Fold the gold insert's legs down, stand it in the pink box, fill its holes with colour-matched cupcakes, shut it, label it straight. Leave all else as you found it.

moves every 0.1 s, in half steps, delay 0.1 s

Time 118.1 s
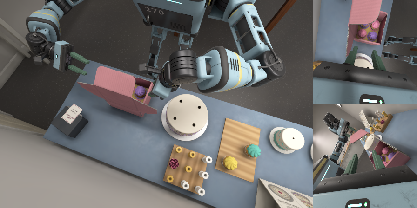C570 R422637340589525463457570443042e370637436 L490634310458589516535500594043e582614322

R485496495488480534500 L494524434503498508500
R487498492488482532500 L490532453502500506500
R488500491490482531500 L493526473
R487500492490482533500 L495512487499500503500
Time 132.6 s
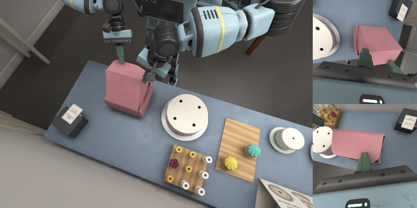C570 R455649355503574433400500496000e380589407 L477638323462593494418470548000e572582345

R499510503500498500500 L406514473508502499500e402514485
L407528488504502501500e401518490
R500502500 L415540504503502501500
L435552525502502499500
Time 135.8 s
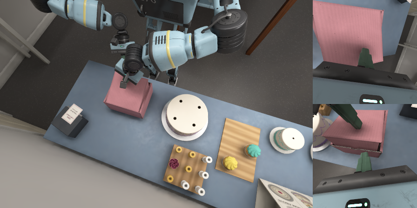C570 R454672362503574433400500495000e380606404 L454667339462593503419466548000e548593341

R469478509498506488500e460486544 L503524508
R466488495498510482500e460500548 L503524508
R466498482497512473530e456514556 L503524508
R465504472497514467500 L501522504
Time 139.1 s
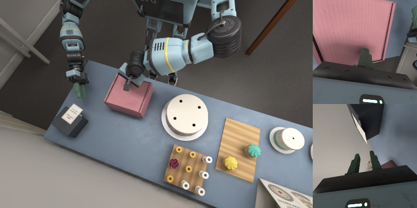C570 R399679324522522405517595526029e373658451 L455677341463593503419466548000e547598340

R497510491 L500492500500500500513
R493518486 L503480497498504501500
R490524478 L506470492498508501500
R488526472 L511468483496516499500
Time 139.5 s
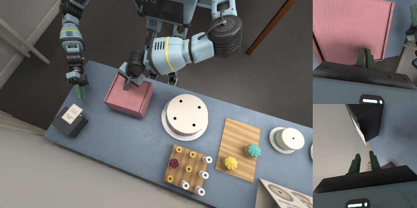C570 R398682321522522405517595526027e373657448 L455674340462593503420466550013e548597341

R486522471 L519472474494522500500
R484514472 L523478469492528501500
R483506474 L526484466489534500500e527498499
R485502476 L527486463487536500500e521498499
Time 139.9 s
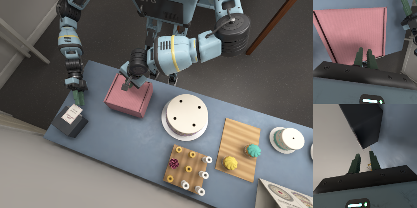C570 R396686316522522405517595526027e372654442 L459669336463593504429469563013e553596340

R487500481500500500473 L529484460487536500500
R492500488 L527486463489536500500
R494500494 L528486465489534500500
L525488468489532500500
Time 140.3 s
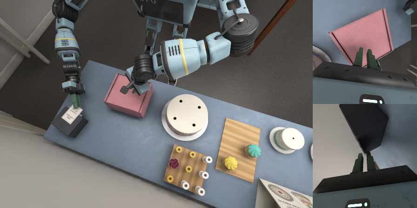C570 R393686312522522405517595526006e372650437 L465666328464593505448475582013e558596340

L522490467491528499500
L513494476494520500500
L507496485496512501500
R499512498 L504498492498506501500
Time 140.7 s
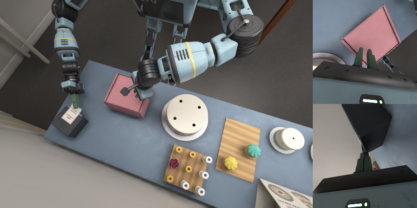C570 R393685312523520405517595524000e371649437 L470663321465594506467482592013e561598340

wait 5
L499502498
hold
hold
R500506500 L499502498500504500500
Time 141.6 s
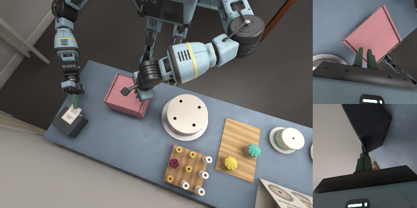C570 R393685312523520405517596524000e371649436 L470663321465594506468482593013e561598340

R503498501 L499502498497508499500
R504484505 L499500498496516499500
R510470509 L500498500492522501500
R518460515 L501500502492526501500
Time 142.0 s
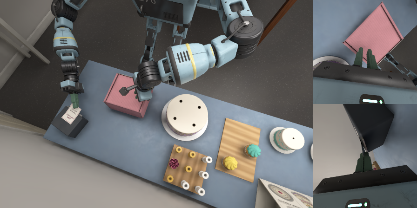C570 R394682312522522405517595526000e371650439 L470663320466594507478485597013e561598340

R525456517501498502500 L500500500489528500500
R545456520501496502500 L500500500489530500500
R565456524502492499500e507518519 L500500500489532500500
R586460527502490499500e509520514 L500500500491532499500
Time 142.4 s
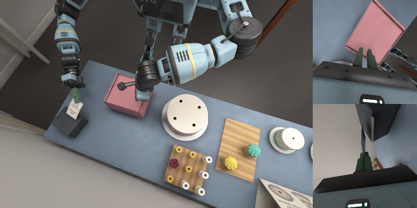C570 R403672317525523406516595527000e372654444 L470663321468594506500493600013e560599340

R595460530502490499500e514522510 L500500500490530501500
R604468536504488499500 L500502500490530501500
R604466536505486496500 L500500500491528499500
R606472537509486495500 L500502500493524498500
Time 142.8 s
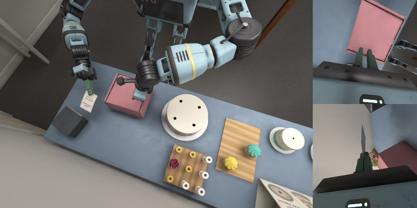C570 R424664324533525409514594531000e375659445 L470663321469595507522500598013e560600340

R604474538509486495500e516516486 L500500500494518500500
R604484542511486494500e518516485
R604492542513486494500e526520483 L500498500498504501500
R597504540514488493500e530524483
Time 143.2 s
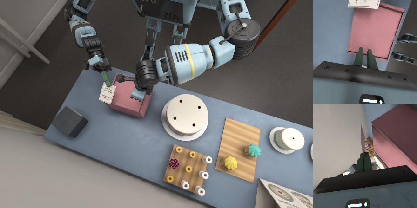C570 R446660333543530415515591539000e380663442 L470663321470595506531504595013e560600340

R585512538513490494500e529524486
R561512530511494496500
R538508518508496497500
R518504509
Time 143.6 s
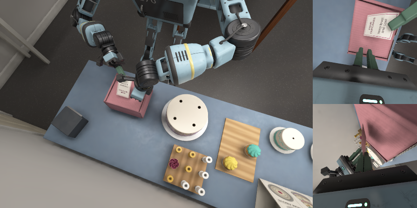C570 R459662340548535420516587547000e385667439 L470663321469595506531504595013e560600340

hold
hold
hold
hold
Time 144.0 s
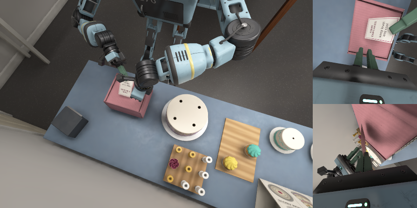C570 R460662340548535420516587548000e386668439 L470663321469595506531504595013e560600340

L501500502
hold
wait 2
R502504499 L496502501
R502506499 L492504503
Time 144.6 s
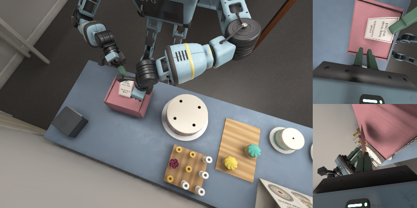C570 R460663340548535420516587548000e386668439 L470663321469595506531504595013e560600340

R504512499 L483508506
R504518499 L475510509
R504524499 L471512508
R504526499500502500500 L467512509
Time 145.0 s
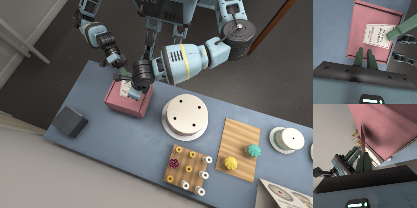C570 R461666340548535420516587548000e387669440 L465665322469595506531504595013e555601340

R502528499e505506509 L466512512
R500528500 L466514512
R500526500 L467518509500502500500
R501526502 L471520508
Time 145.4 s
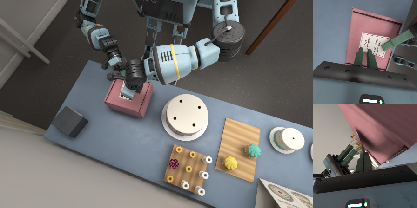C570 R461672340548535419516586548000e388671443 L458669325470595507531503595013e548603340

R500518500 L479522505e475508502
R500512500 L487526505e484508501
R500506500 L493528505e490508501
L500528500e498512501
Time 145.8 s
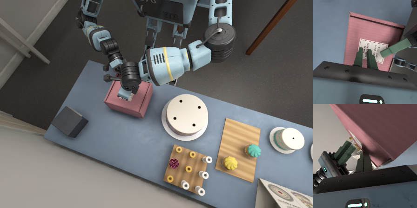C570 R461675340548535419516586547000e389672444 L455674326470595507532503595013e544605340

L500522500
L500518500
L500510500
L500512500
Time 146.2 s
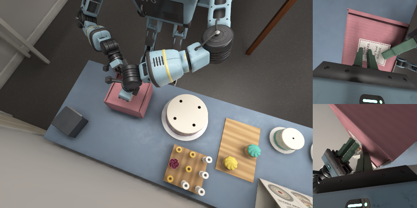C570 R461675340548535420516586548000e389672444 L455677326469595507532504595013e544606340

hold
hold
R500498500500500500513
hold
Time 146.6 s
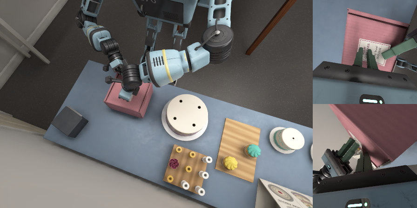C570 R461675339548535419516586547002e389672444 L455677326469595507532504595013e544606340

hold
hold
R502506506
R500504506
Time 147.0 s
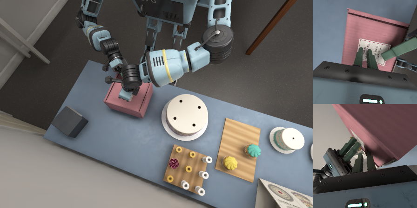C570 R461674339547534419516587546012e389672443 L455677326469595507532504595013e544606340

R496500512 L500510500
R489496518 L500506500
R483486523 L501498502
R480478528 L502490506
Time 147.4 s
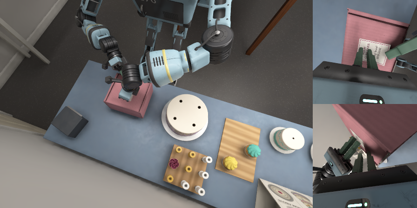C570 R459672343548535419516587547013e387671446 L455677326470595507532503595013e544606340

R477468531e467476520 L505484513
R475460532 L508484523
R473454531500500500540 L511492532
R473452531500500500540 L513498538
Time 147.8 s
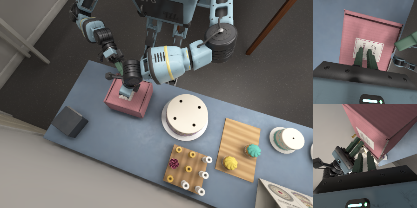C570 R454664350548535419516586548014e380666451 L456674331470595506532504595013e547604340

R474452528500500500540e464464517 L512504534
R477456525500500500531 L509508525
R481466519 L506514517
R488478513 L503516508
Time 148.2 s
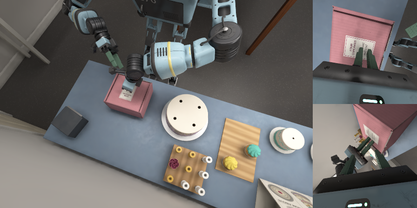C570 R449655355548535419516586548059e373659454 L458675336470595506532504595013e549603340

R494490506 L501516502
R498496501 L500514500
L500510500
hold
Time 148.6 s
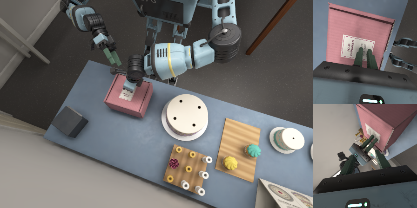C570 R448654356548535420516586548059e372658455 L458677336469595506532504595013e549604340

hold
L500508500
L500500500
L500490500
L504476499500500500540
L513464500500500500540
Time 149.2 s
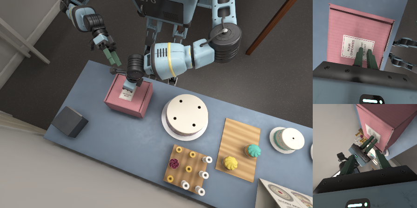C570 R448654356548535420516586548059e372658455 L458675336470595507532504595023e550603340

L525458500500500500537
L542458498
L556460497
L565460499e565472505
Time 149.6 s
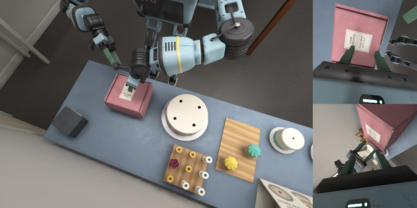C570 R448654356548535420516586548059e372658455 L465667336469595506532504595060e555599340

L565462499e568474508
L559466499e558480509
L546474499
L532482500
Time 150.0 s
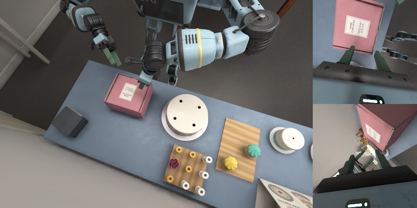C570 R448654356548535420516586548059e372658455 L479658336469595506532504595060e572593342

L517492500
L506496500
hold
hold
